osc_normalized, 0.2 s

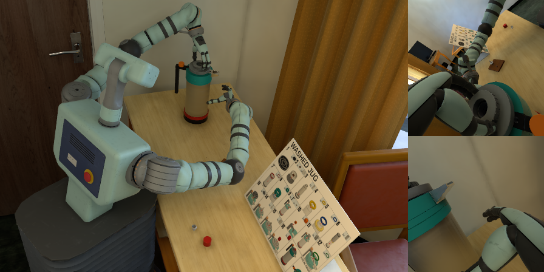R 663 62 159, -26 91 -32, 96 27 0, 81, tips 13 -29 91, 18 107 92, 3 108 93. L 641 140 283, 0 0 -100, 13 99 0, 49, tips 14 -9 105, 18 -70 105, 3 -70 105. Base. Camera -499 -942 1290, 56 50 -67, 71 -70 7

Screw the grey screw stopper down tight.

[-0.033, 0.126, 0.001, 0.000, 0.000, 0.000, -1.00, 0.000, 0.000, 0.000, 0.000, -0.013, 0.011, 0.000, -0.014, 0.011, 0.002, 0.000, 0.009, -0.001, 0.001, 0.124, -0.25, -0.005, 0.057, 0.006, 0.001, -0.039, 0.000, 0.000, -0.030, 0.003, 0.000, 0.000, 0.000]
